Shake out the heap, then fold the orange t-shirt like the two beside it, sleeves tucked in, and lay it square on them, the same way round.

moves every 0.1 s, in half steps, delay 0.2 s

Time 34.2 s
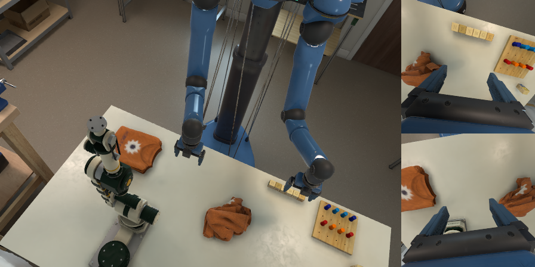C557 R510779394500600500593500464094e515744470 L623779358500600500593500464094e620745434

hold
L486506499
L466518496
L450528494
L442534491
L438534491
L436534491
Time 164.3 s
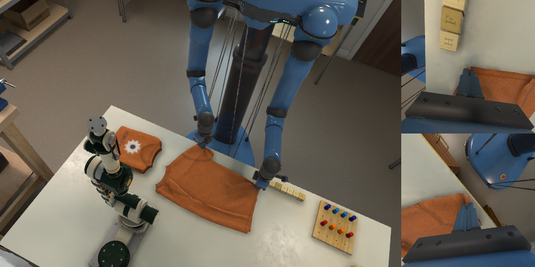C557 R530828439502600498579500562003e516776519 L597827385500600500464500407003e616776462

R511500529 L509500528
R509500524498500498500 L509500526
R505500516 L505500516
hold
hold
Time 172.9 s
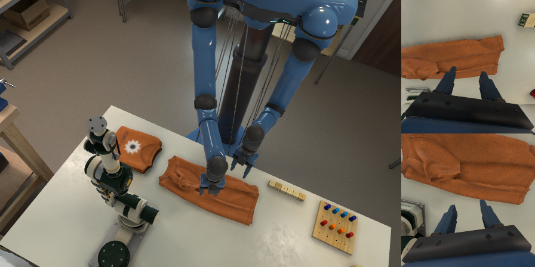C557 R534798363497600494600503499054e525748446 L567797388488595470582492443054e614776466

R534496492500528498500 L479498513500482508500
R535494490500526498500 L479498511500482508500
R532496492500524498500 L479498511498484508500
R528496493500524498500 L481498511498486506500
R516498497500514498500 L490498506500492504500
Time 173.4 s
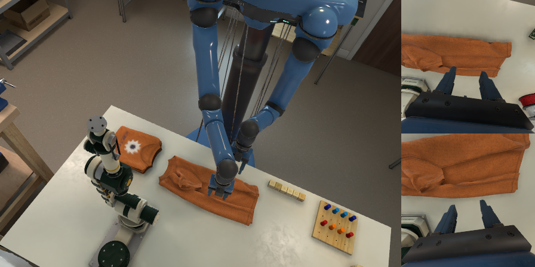C557 R543797360498600495596501473054e530743442 L561796392487593466591498459054e614776467

R506498498 L496498502
hold
hold
hold
B500507500
B500518500
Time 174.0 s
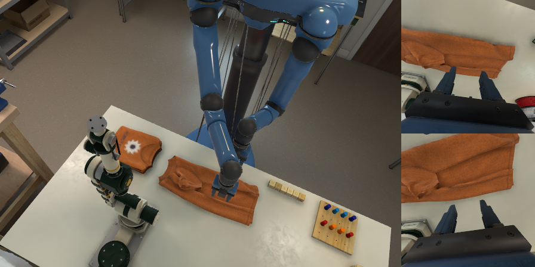C557 R546796359498600496594500465054e532741440 L559796393486593465593500464054e614776468

B500530500
R510500496 B500539500
B500546500
B500549500
B500549500
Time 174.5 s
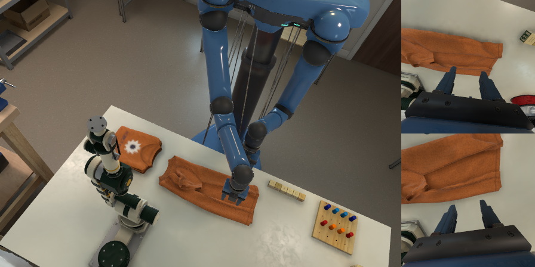C557 R559796354499600495594500465054e543741436 L572796388487593465593500464054e625776464

B500544500
B500536500
B500526500
B500514500
hold
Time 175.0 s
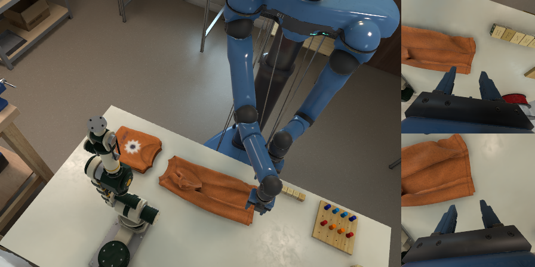C557 R582796346498600496594500465054e566741427 L595796379486593465593500464054e649776455

hold
hold
hold
hold
hold
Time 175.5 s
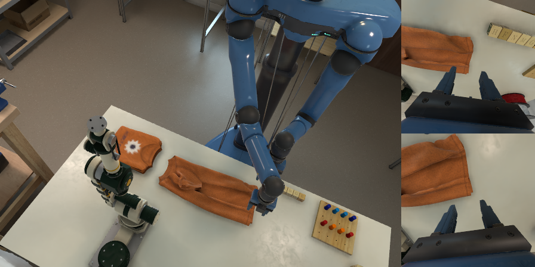C557 R583796345498600495594500465054e569741426 L596796379487593465593500463054e652776454

hold
hold
hold
R500504500 L500504500
R502516500e500518500 L500516500e500518500
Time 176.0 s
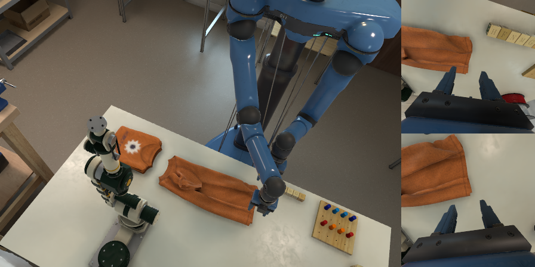C557 R584796345498600496594500465054e569741426 L597796378486593465593500464054e652776453

R502532500e500536500 L502534500e500536500
R500546500e500544500 L500546500e500544500
R498550500e500542500 L500550500e502542502
R498548500e500542500 L500548500e502540502
R500540500e500540500 L500540500e500540500
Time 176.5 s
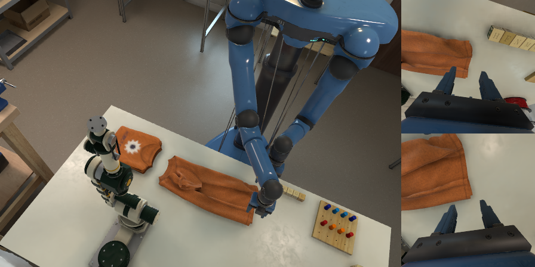C557 R584805345498600496594500465054e569747426 L597805378486593465593500464054e652782454

R502528500e500540500 L500526502e496540496
Re500526500 L500510502e496526496
L500502500
hold
hold
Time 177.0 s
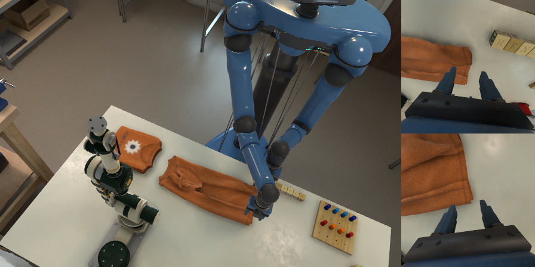C557 R584813345498600495594500465054e569758426 L596812378486593465593500464054e652793453

hold
R498516500500500502500 L494512494504500500500
R498530500502500504500 L488526489508500502500
R498538500502500506500 L486534489510500504500
R498538500502502506500 L486536491510498502500
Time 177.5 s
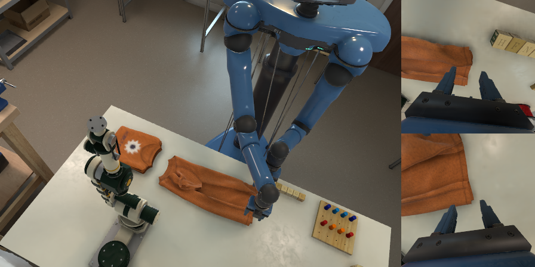C557 R584815345497600496594501465054e569757426 L596814378486593467593501464054e651792453

R498540502502502504500 L492538496508498502500
R500538500500500502500 L496538500
R500536500 L498538504
R498532502 L498532502
R498518502 L500518500
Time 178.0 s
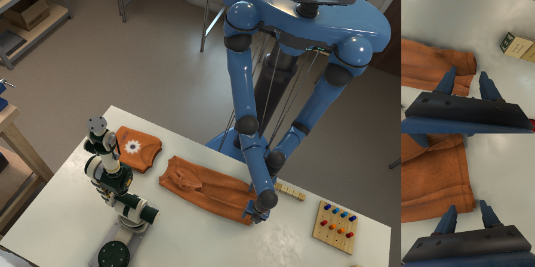C557 R583826345493600497593505464054e571754424 L593825376484595473593505465054e650792451

L500506500
R500500500
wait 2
R500500500 L500500500
R500502500 L500502500
hold
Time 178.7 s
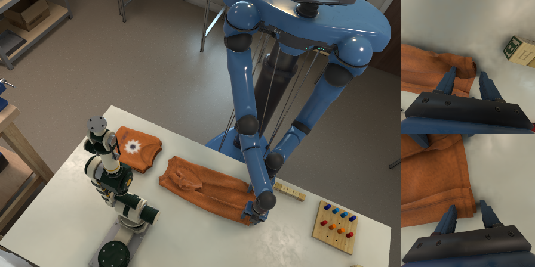C557 R583829345493600497593505464054e571754423 L593828376484595473593505465054e651792452

L500502500
R500500500
R500502500 L500502500
hold
R500500500500500500493 L500502500500500500493
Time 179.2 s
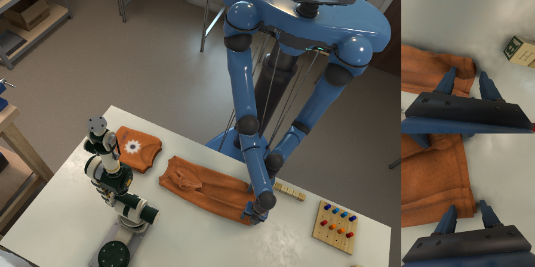C557 R583830345493600497593505464054e571753423 L593829376484595473593505465054e651792452

R500500500
hold
hold
hold
L500502500
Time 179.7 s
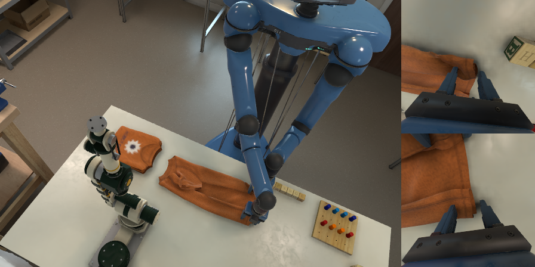C557 R583830345493600497593505464051e571753423 L593829376484595473593506465047e651792452

R500502500500500500492 L500502500500500500492
hold
L500502500
hold
R500502500500500500491 L500502498500500498490
L500502498500500498490
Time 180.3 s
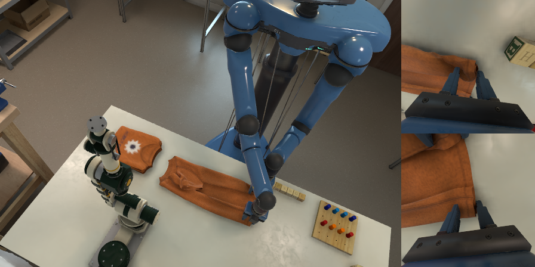C557 R583830345493600497593505464039e571753423 L593829376484595473593506465040e651792453

hold
L500504500
R500502500500500500493 L500504500500500500494
hold
hold
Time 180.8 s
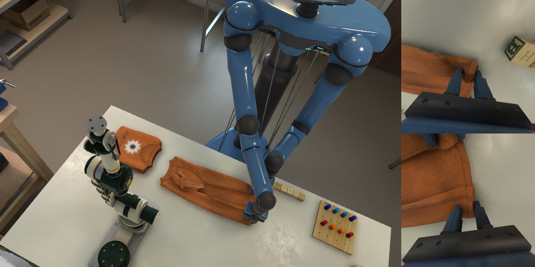C557 R583830345493600497593505464025e571753423 L593829376484595473593505465025e651792452

hold
R500502500500500500492 L500506498500500498492
hold
R500504500 L502504500
hold
R500504500500500500492 L500506498500500500492
R500504500500500500492 L500506498500500500492
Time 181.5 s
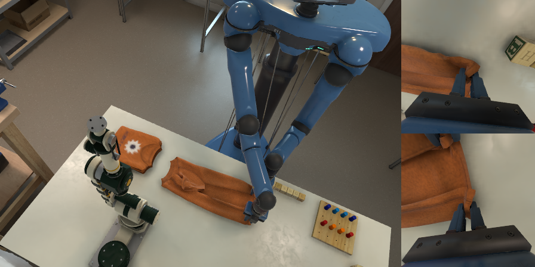C557 R583830345493600497593505464016e571753423 L593829376484595473593505465017e651792452

R500504500500500500495 L502506500500500500495
L502506500500500498495
L500506498502500498495
hold
L502506500
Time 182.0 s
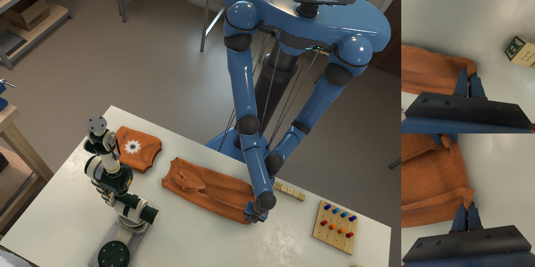C557 R583830345493600497593506464007e571753423 L593829376484595472593505465010e651792452

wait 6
R500506500 L500508500
hold
hold
hold
hold
hold
R492486500500500494500 L496490502500500506500
R486468501498500490500 L488472505499500512500
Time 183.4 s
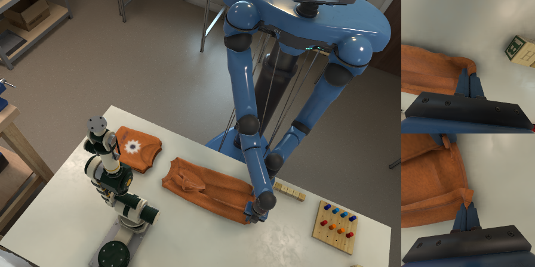C557 R583830345493600497593506464005e571752423 L593829376484595473593506465007e651792452

R482456503497500488500 L482462507499500514500
R480452507497500488500 L480458509499500514500
R476454509497500488500 L477458511499500512500
R475456511497500488500 L475458511497498512500
R469456513494500490500 L471458511497498512500
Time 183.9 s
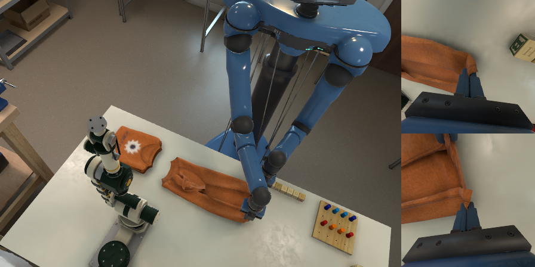C557 R579822346501600495593497464005e566761428 L589822377475593473592515465006e652793453

R465456512492500492500 L467458512497498512500
R461458514492500490500 L461456516497500512500
R459458516494500490500 L459456516497500512500
R457460516492502490500 L457458516497498512500
R455462516492502490500 L455462518497498512500
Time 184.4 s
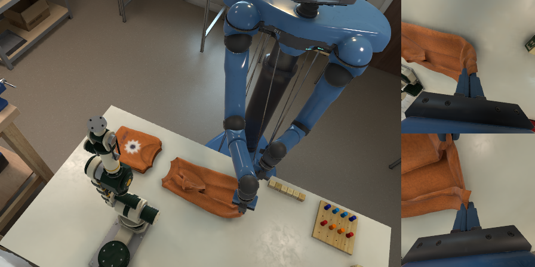C557 R571810349511599489592485465005e559768434 L581810381465589470591524465006e650792452

R453466520492500490500 L453464518497498512500
R451466520492500490500 L451464518500498510500
R447468520492502490500 L447466522502500510500
R445468521492502490500 L445468521502500510500
R443470523492502490500 L445470521502500510500
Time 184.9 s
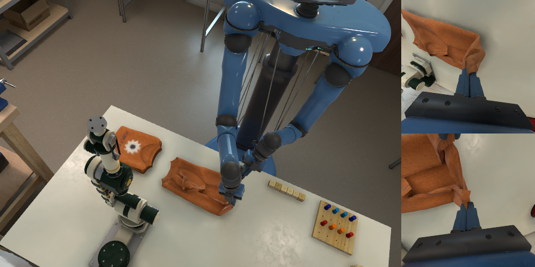C557 R558799354521596482590474466005e551772439 L568800385457584467588532466006e645792449

R443474523490502490500 L443472521502500510500
R443480521490500490500 L443478523502498510500
R443486521492500492500 L443486523502498510500
R443496523496500490500 L445498521504502508500
R443506523498500490500 L445506521504502504500
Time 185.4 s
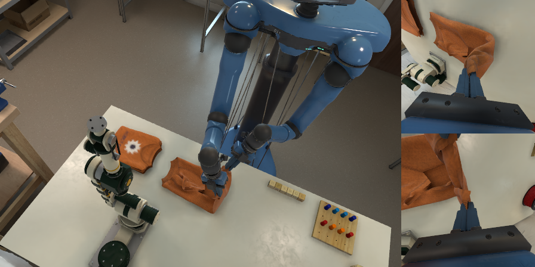C557 R542792360530592473586462467005e542775445 L552792391449580468585541468006e637790446

R443516521500498490500 L445516521506502504500
R445526521500498490500 L445524523506502504500
R447532523500498492500 L449530524506502502500
R447534523500498492500 L449532522504502504500
R449534522500498492500 L451534522504502504500
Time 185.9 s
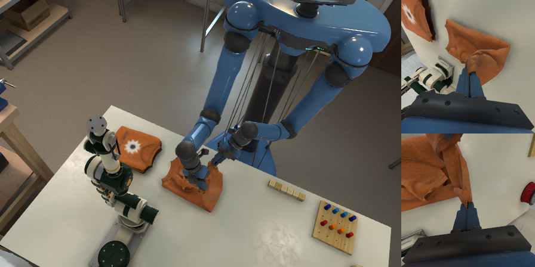C557 R526794367539588472583453469005e533776449 L537795398445579472583546468006e631788445

R451536520500500492500 L453536520506504502500
R453536520502500492500 L455534518
R455534520502498492500 L457534518504502500500
R459532520502496494500 L459534520504502498500
R461532518502496496500 L461536518504502496500
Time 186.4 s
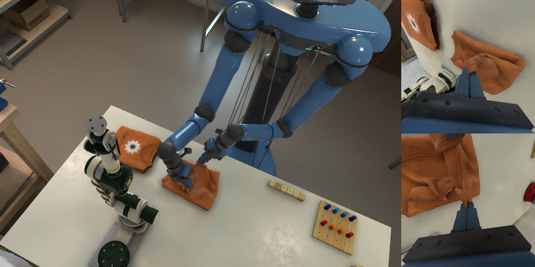C557 R514803372546585473579448469005e527776453 L524804403444579476581549469006e625787445

R461534516502498496500 L461536516504504496500
R463536516502498496500 L463536514502504496500
R465536516502498496500 L465536514502502496500
R467534516502498496500 L467538514502502496500
R469534515502498496500 L469536515502502496500
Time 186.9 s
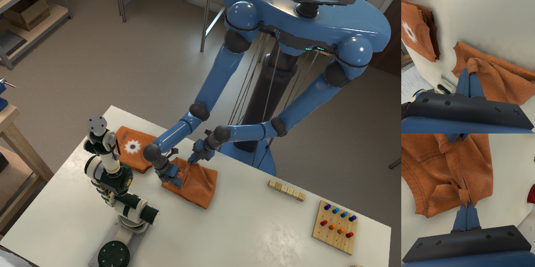C557 R501814377552582477577443471005e521774453 L512815408446582481582547468006e618783445

R473532513502498496500 L473534513504502498500
R484518507 L486520507
R496506504 L496504502500500500500
hold
L502500502
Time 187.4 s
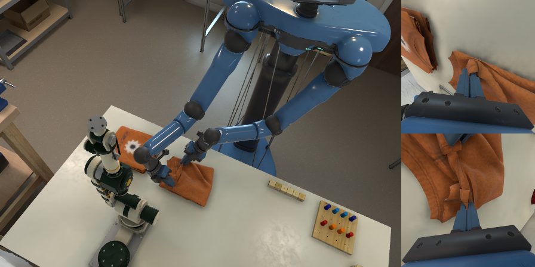C557 R494823381555581479575441471005e515771452 L504824411448584484583545468006e611780444

hold
L500500500
hold
hold
R500498500500500500514 L500500500500500500516
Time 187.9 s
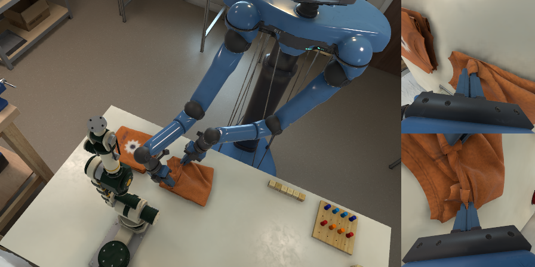C557 R494823381555581479576441471005e515771453 L505824411448584483583545468006e611780444

hold
hold
hold
hold
hold
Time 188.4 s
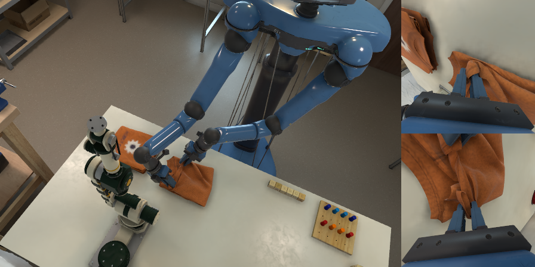C557 R494822381555581479576441471018e515771452 L504824411448584483583545468015e611780444

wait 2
R492494504 L492496504
R476484509 L473494511
R467470512498502502500 L469484513
R467460512494504504500 L482468507500500498500
R473456513492506508528 L494456504498500496525
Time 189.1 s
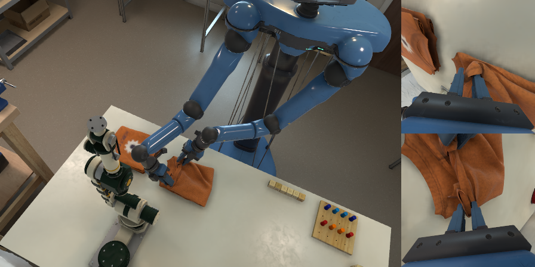C557 R490820382555581479576441471019e514770452 L501823412448584483583545468022e609779444

R480456509492508510500 L498448502498500496500
R486466509492508510500 L504454498500500496500
R492480510494506510500 L512468495500502496500
R494488510494504510500 L525478487500502494500
R496492510496504510500 L539482480502502492500
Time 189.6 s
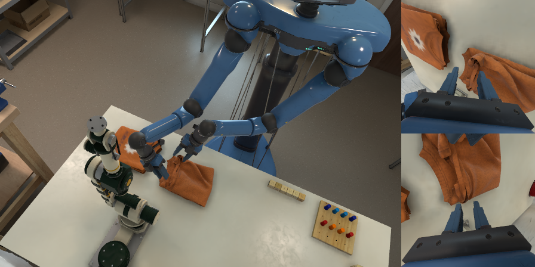C557 R484810385547583469578445470034e514773457 L500811413451586483585542468047e605776444

R497492514495504512500 L551482472502502494500
R499492516493504512500 L562484467500500494500
R499494514496504510500 L551488472500500494500
L525494489
L504498498
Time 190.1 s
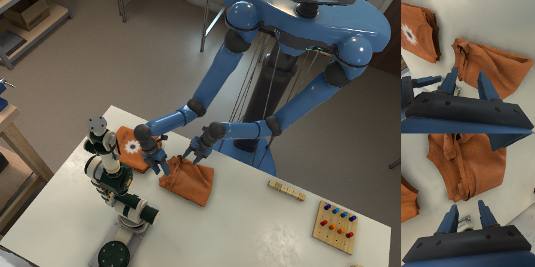C557 R483807389536586463582452470047e518778462 L513807406456588484587537467047e610779442

hold
R500500500
R502498504498502502505 L514498495500500500504
R502496508498502506500 L537494484500500498500
R503496512496504508500 L553492474502500496500
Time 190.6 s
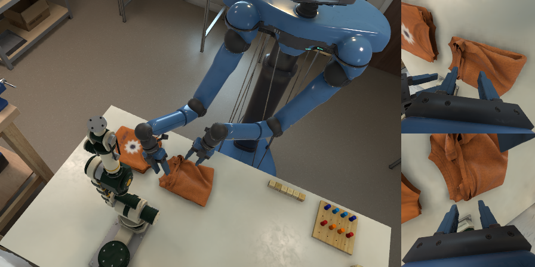C557 R483807389535586463583453469047e519778463 L514806405457589484587536467047e611779441

R503496514496504508500 L558492469502502494500
R503498518496504510500 L554494465500502494500
R503498520496504510500 L550494462500500494500
R507498522495504512500 L546496462502500494500
R511498525495504512500 L542498462502502492500
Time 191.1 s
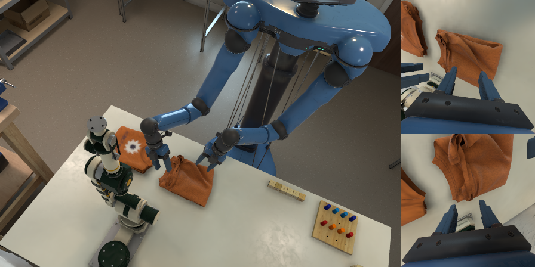C557 R484807393526587458585459468052e523782468 L529804397460591486588533466051e617782439

R521500529497504514500 L536502456502502490500
R536502534499502516500 L531502445502500490500
R554504535499502516500 L527502435502500490500
R568504533499502516500 L521504429502502490500
R579504530499500516500 L515506429503502488500
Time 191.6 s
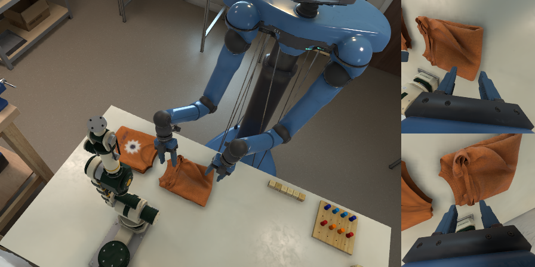C557 R490807401513588455589469466052e533788476 L539804384467594488590527466051e619781433

R583506524499500516500 L511506434503502488500
R579506514501502516500 L507504444500502490500
R572506503503502516500 L500506460500500492500
R566508493503500516500 L493508472502500492500
R561510489505500514500 L489510479502500494500
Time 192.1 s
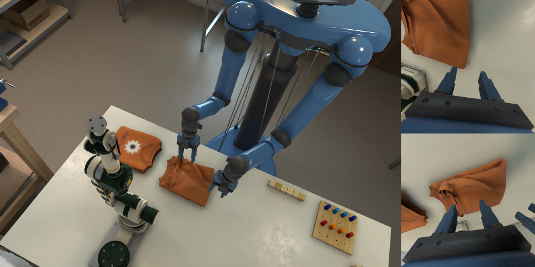C557 R509808407499589455592483465052e551793491 L542806367476597491592520465051e614774422

R559510487509500512500 L485512487500500496500
R559512485509498512500 L482514491500500496500
R557512483509498512500 L478516495502500496500
R555512485509500512500 L474516501502500496500
R553512482507500512500 L472516505500502496500
